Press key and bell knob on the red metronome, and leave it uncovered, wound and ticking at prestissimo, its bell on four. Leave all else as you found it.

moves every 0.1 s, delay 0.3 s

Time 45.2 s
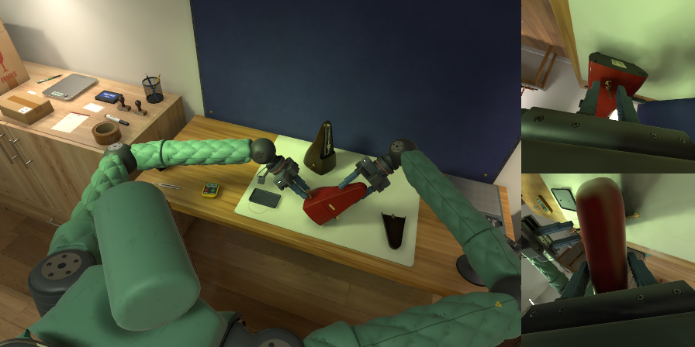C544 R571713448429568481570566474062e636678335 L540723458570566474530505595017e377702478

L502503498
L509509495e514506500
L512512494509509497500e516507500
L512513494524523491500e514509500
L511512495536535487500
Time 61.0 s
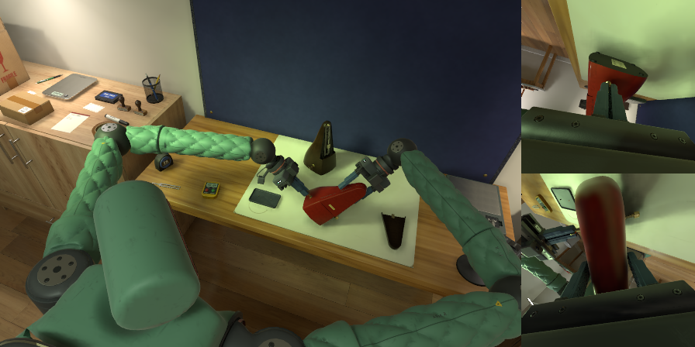C544 R571713448429568481571566475062e636678335 L540723459571566475530504595001e375682480

L514513492516516494500e518514501
L511512493531530488500e514522501
L510511495539538486500e513523500
L509511494541540485500e511524500
L509510494541540485500e510519500
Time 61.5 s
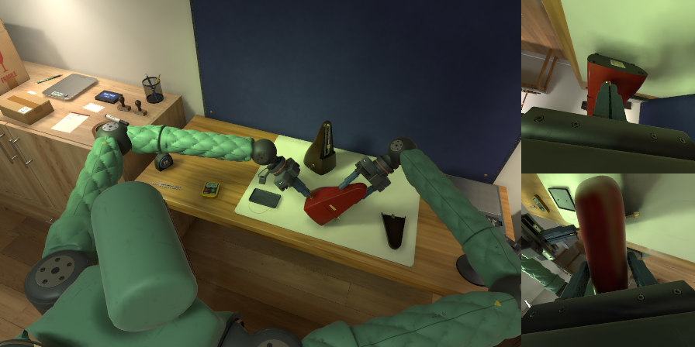C544 R571713448431570480572564475062e636678335 L541724458571566475538495593001e377682480

L509511493541540485500
L509511493541540486500
L509511493542540485500e513521499
L509511493541540485500e512518499
L508511493541540486500e513517499
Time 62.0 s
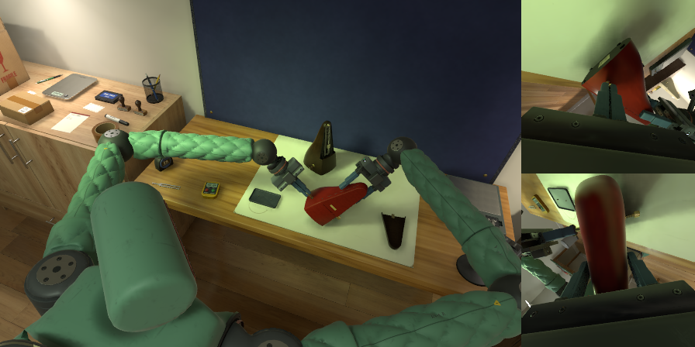C544 R572713448431570480572564475062e636678335 L542724459571566475570434525001e377689480

L508511493541540486500e511515500
L508511493542541486500e511515500
L508512493541540486500e513517499
L508512493542540486500e512515499
L508512493541539486500e512514499
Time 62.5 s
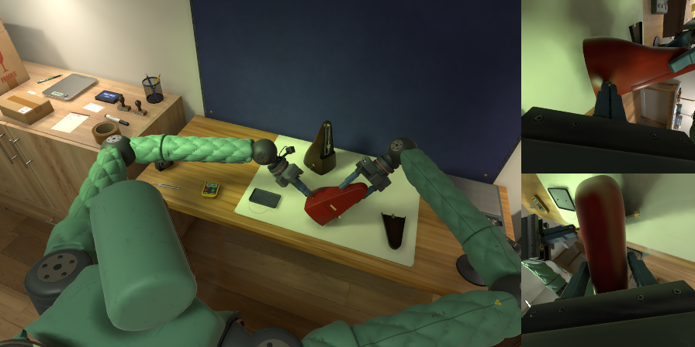C544 R572713448431570480572564475062e636678335 L542724459571566475535436431001e378694480

L508512493541540486500e513514499
L508512494542540486500e514514499
L508512494543541486500e512511500
L508512494542540486500e511510500
L508512494542540486500
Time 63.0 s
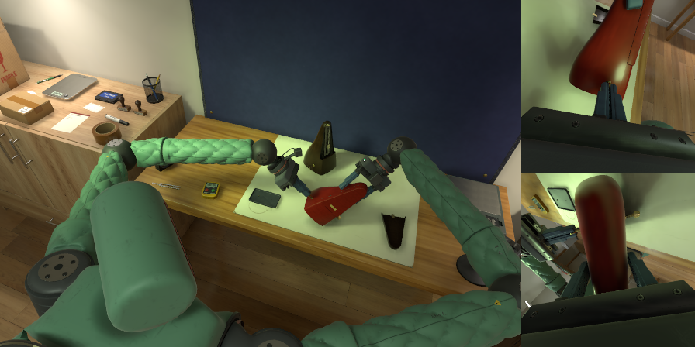C544 R571713448431570480573564475062e636677335 L542724458571565474465501406001e378698479

L508512494542539486500
L508512494542539486500
L508512494542539486500e513509499
L508511494543540486500e510506500
L508511494542539486500e510506500
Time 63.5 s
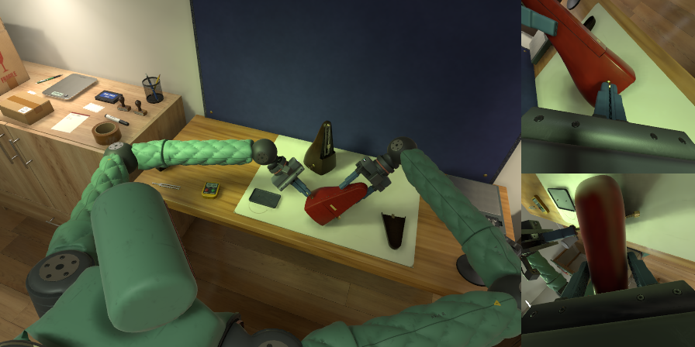C544 R572713448431570480572564475062e636678335 L542724458571565474430567475001e378701479

L508511494542540486500
L508511494542540486500
L507510495539537486500
L501504497526524491500e504505499
L494498499511510497500e497498500
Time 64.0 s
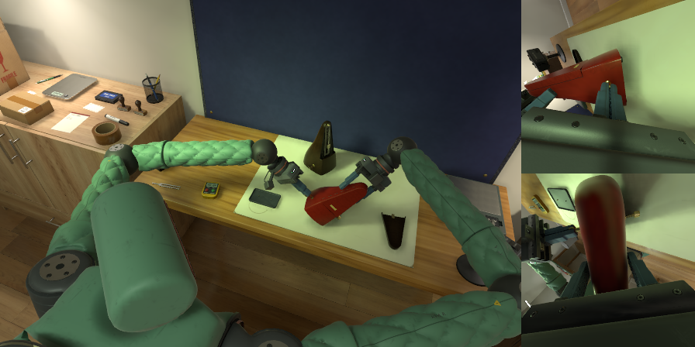C544 R572713448431570480572564475062e636678335 L542724458571566475465564568001e378703478

L494496500
hold
L496498498
hold
L497498498500501500540
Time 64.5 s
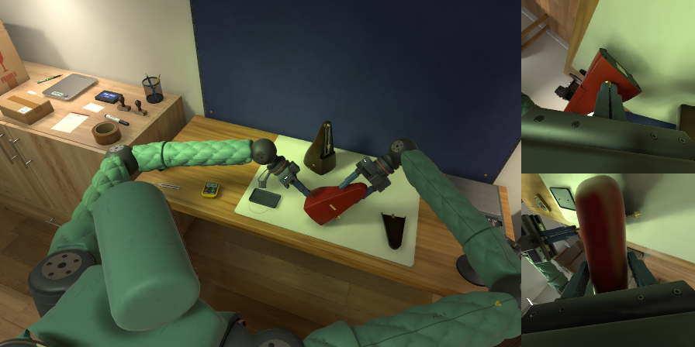C544 R571713448429568481570566475062e636678335 L541723459571566475500536593001e377703478

L499498499500501500540
L499498499500500500540
L499500499500500500540
L499500499500500500534
hold
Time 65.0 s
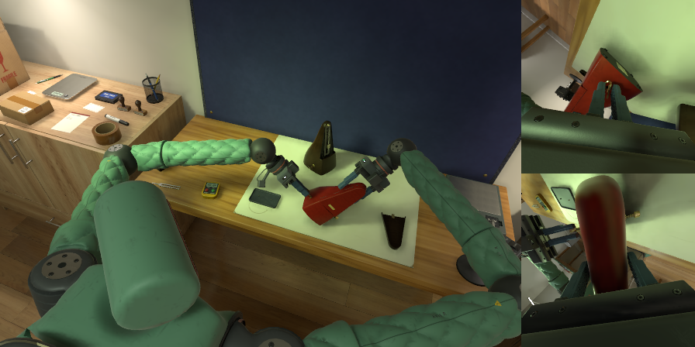C544 R570713448429568481570567475062e636678335 L540723459570566475500535594022e377703478

L497498500
L490491503499499500500
L481483506498496500500
L475478505493486503500
R496508499 L475479502488475505500e479480499
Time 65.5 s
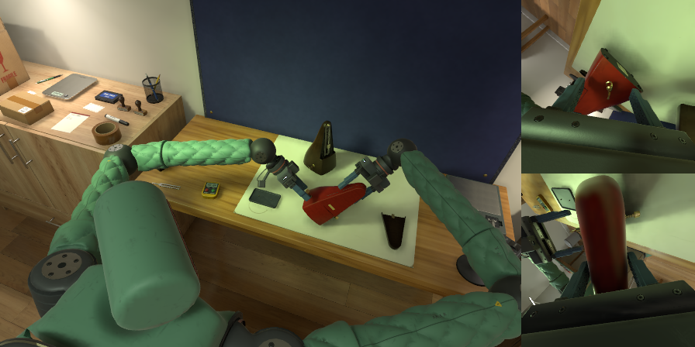C544 R571713448429568481570567474062e636678335 L540723458570567475500535594075e377703478

R496504499 L479482500485468505500
R495499499 L482487497483464505500e490506497
R493496501498500494500 L484489495481463503500e497532495
R489493502497500491500 L484489496481462501500e500534495
R486491504496500488500 L483488497482462499500
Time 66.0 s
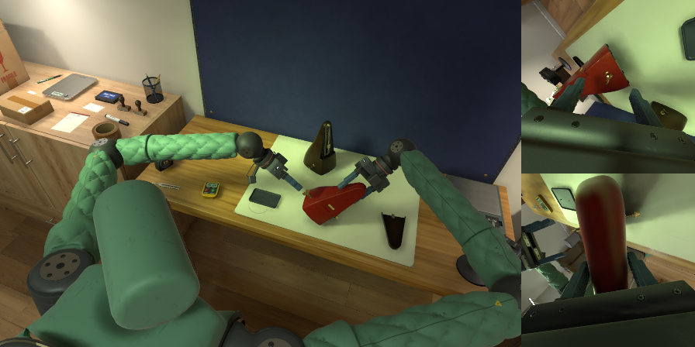C544 R570713448429568481570566474062e636678335 L530714460573568487471548583075e366695478

R484491504496500488500 L482486495481461496500
R483492505496500490500 L482487495480460493500
R482494505496500490500 L484488495479458490500
R482494506496500489500 L487489494480458488500
R481496506495500488500e487485531 L494492491480457485500
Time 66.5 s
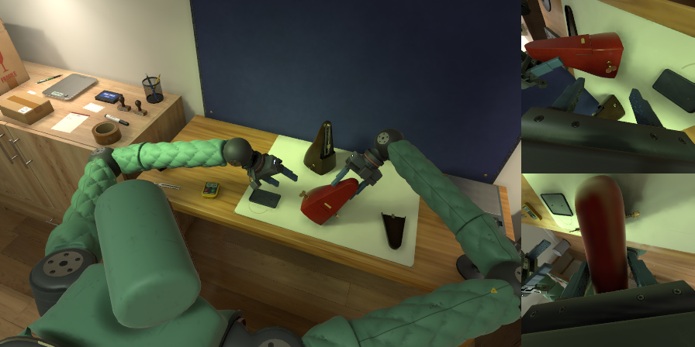C544 R565711450442578477580552471062e634673341 L521708459572568513431567528075e363705476

R481497506495500488500 L503494488480457483500
R482498506496500488500 L510497486481458480500
R481498506496500488500 L514497484482458476500
R482499506496500488500 L514498485484460473500
R481501506495500488500 L514497484485461471500
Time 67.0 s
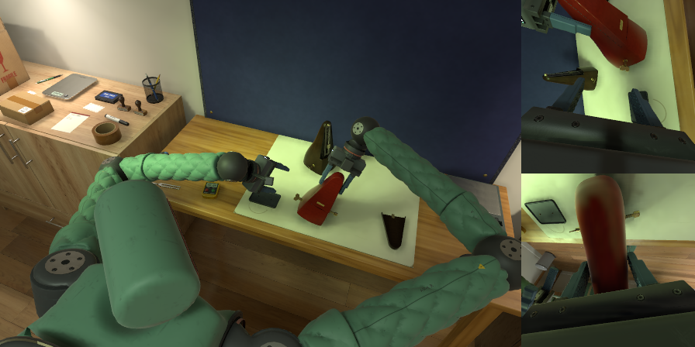C544 R557710453460586470589530467062e629665353 L517704456566562542456578455075e373716475

R482502506495500488500 L514497484486462469500
R502498500501500502500 L497501505500499500500 B500500499
hold
B500500501
L500501507499499499500
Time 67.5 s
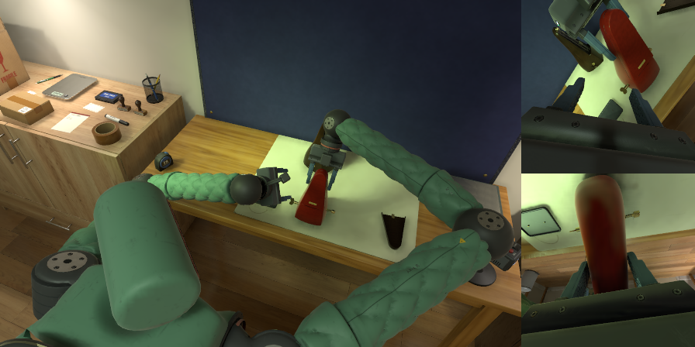C544 R547711456481591462594506466062e621658368 L521702450557553562512570429075e394731471

hold
hold
L500501505499499499500e492488504
Le486473510
L499499503500499500500e486464512
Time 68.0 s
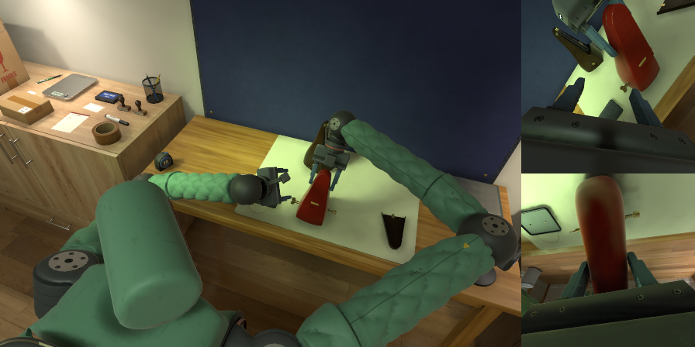C544 R550711455475590465593512466062e624660364 L521702450557553562512570430075e394731471

Le488465511
Le488464510
Le488464509
Le488465508
Le491463506
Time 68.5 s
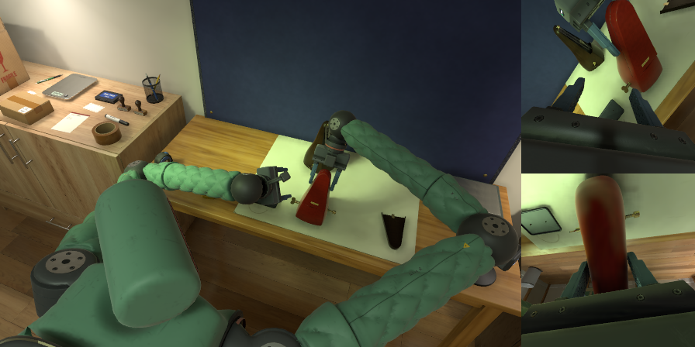C544 R550711455475590465593513466062e624660363 L522703451557553563513570430075e390717476

Le492462505
Le493462504
Le492464503
Le493466502
Re497501506 L499498499e494464501
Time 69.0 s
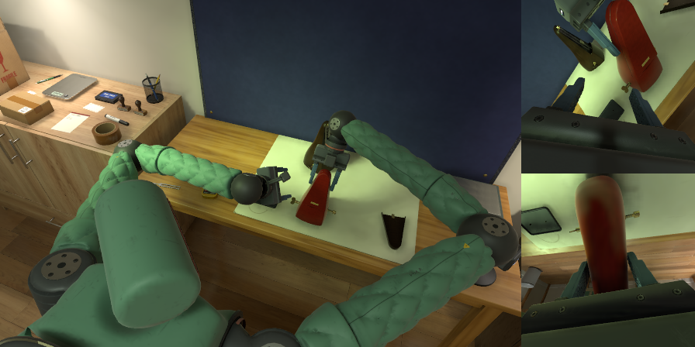C544 R550711455475590465593513466062e624661363 L521703451557553563513570430075e385697480

Le496464500
Le497462499
Le497464498
Le498465497
Le499465496
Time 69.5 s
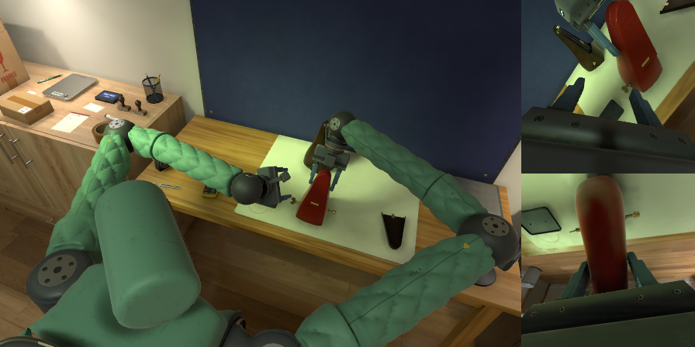C544 R550711455475590465593513466062e624660363 L522702451557553563513570430075e383676481

Le500464495
Le501465494
Le502465493
Le503466492
Le503477494
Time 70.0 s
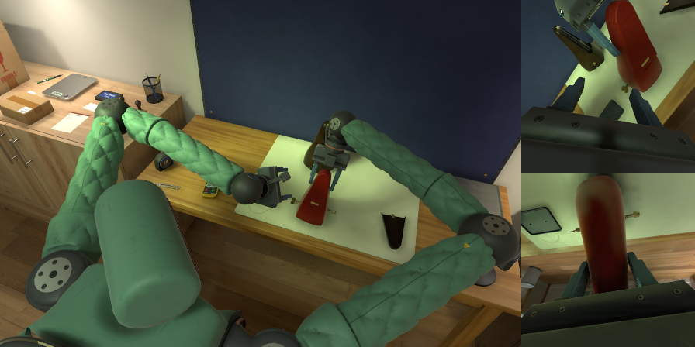C544 R550711455475590465593513466062e624660363 L522703451557553563513570430075e383656479

hold
hold
R494498502498500497500 L501499497497494495500
R490499503497500494500 L505498494495487489500
R487501504497500492500 L509498490493481483500e533526507
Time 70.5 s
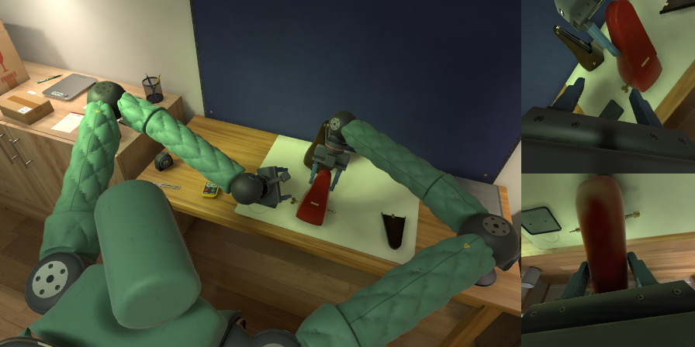C544 R550711455475590465593513466062e624660363 L522702451557553563513570430075e384641475

R488502504497500493500 L510498488492477478500e539531507
R490502502498500495500 L512498486492475475500e545537506
R494502501 L514499487492475473500e546541504
L517500488493476472500e547543501
L520501490494477472500e548545498
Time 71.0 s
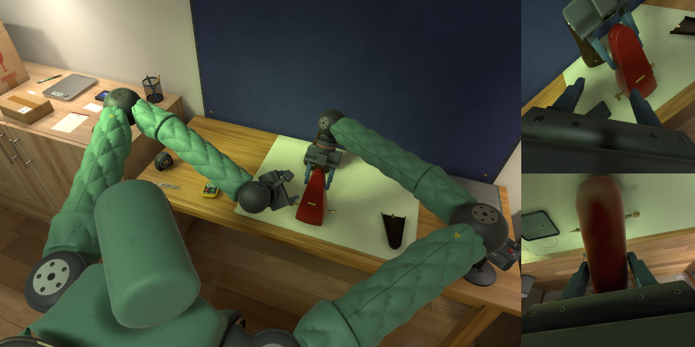C544 R546712457484591461594501466062e620657370 L525702448551548571544556430075e396649478

L520502493496480475500e543541496
L519503494498484478500e535535496
L514502496499489484500e524526496
L509500497499493489500e515516497
Le507510498
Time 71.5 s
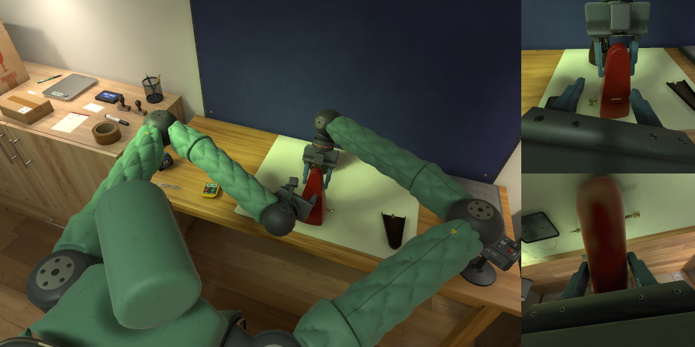C544 R546712457486591460594499466062e619657372 L535703443538536585587516454075e420669478

L500497499500499498500
hold
hold
hold
hold
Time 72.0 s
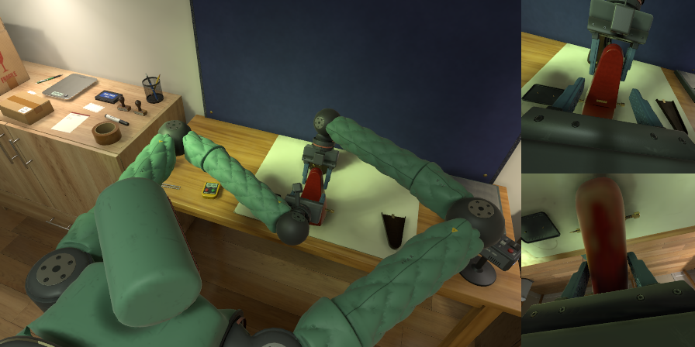C544 R545712457486591461594499466062e619656372 L539704442533531589594500465075e428676476

hold
L499498500
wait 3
L500500505
L502502511
L505504517
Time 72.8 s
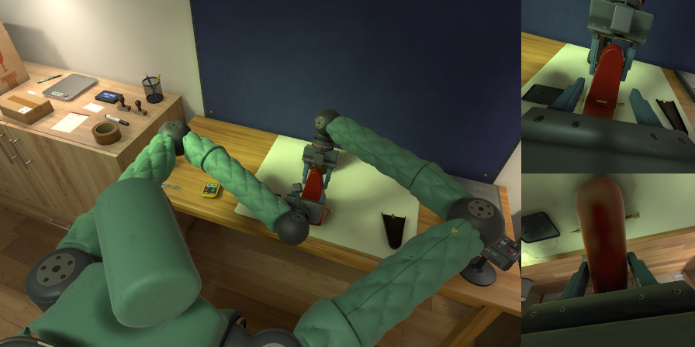C544 R545712457486591461594500466062e619656372 L539704442533531589594500465075e428676476

L507505520501499500500e494505502
L507506520e494503502
L506505517e494503502
L503503512e494505502
L501501507e496504502
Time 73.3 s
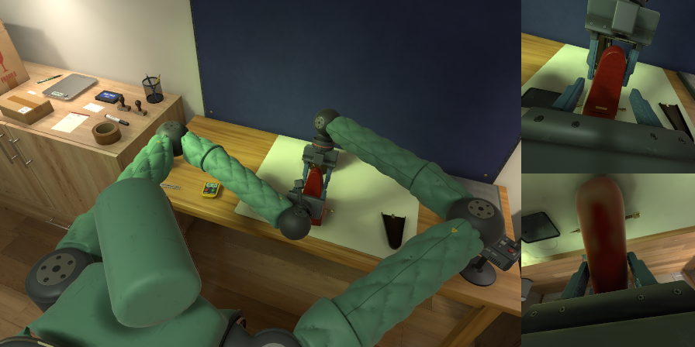C544 R545712458486591461594500466062e619656372 L542706448533531589594500465075e426677477

L500500502
hold
L499498499
hold
L499498500500500499460
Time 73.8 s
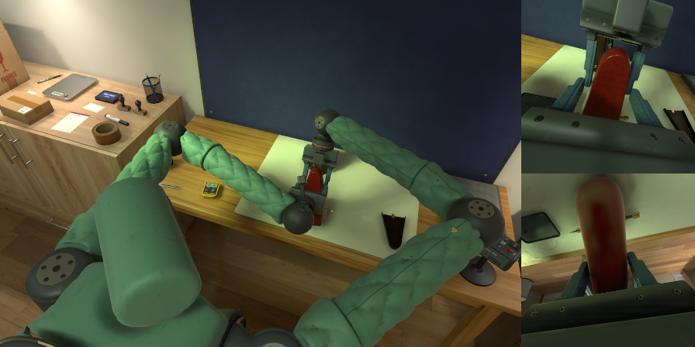C544 R545712458486591461594500466062e619656371 L544708454532530590594500466075e425677477

L499498500500500499460
L499499499500500500460
L499498499500500500490
L499498499500500500490
L499495499500500500490
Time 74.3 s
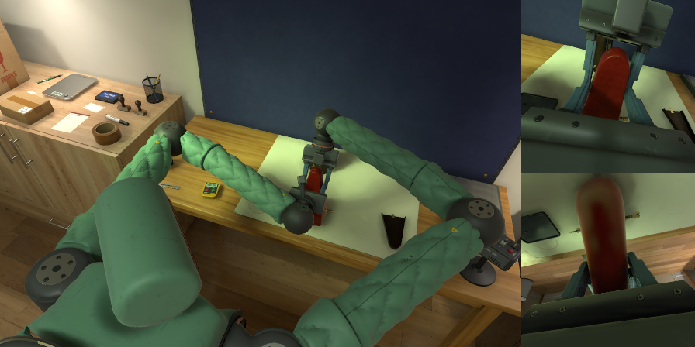C544 R545712458486591461594500466062e619656372 L544708454533530590594500466056e424678477

L499492500
L499489500
L499487500
L499487500
L499491501e499495500
L499494501e499496500
